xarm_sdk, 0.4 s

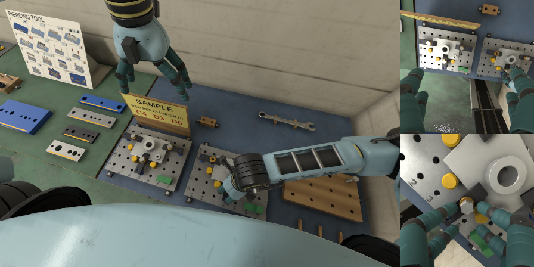R 235 -85 80, 0 0 -100, 68 -74 0, 25, tips 18 -21 131, 19 20 131, -19 20 131, -19 -20 131. L 362 143 396, 0 0 -100, 0 -100 0, 112, tips 19 66 131, 19 -66 131, -19 -66 131, -19 66 131. Base. Camera 118 10 652, 48 7 -87, 15 -99 0
right.set_servo_cartesian([234.7, -84.6, 80.0, 179.9, -0.2, 42.6])
right.set_gripper_position(189)
right.move_thumb(18.2, -20.6, 130.7)
right.move_index(18.6, 20.4, 130.7)
right.move_middle(-18.6, 20.1, 131.1)
right.move_ring(-18.6, -20.1, 131.0)
left.set_servo_cartesian([362.4, 142.8, 395.9, 179.9, 0.1, 0.1])
left.set_gripper_position(850)
left.move_thumb(18.6, 66.1, 131.0)
left.move_index(18.6, -66.1, 131.0)
left.move_middle(-18.6, -66.1, 131.0)
left.move_ring(-18.6, 66.1, 131.0)
base.move(0.0, 0.0, 0.0)

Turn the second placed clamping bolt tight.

right.set_servo_cartesian([250.2, -90.6, 80.2, 180.1, -0.1, 99.7])
right.set_gripper_position(191)
right.move_thumb(18.1, -21.5, 130.8)
right.move_index(18.6, 20.2, 130.7)
right.move_middle(-18.6, 20.0, 131.0)
right.move_ring(-18.6, -20.1, 130.8)
left.set_servo_cartesian([362.3, 143.0, 395.9, 180.0, 0.1, 0.1])
base.move(0.1, 0.2, 0.0)
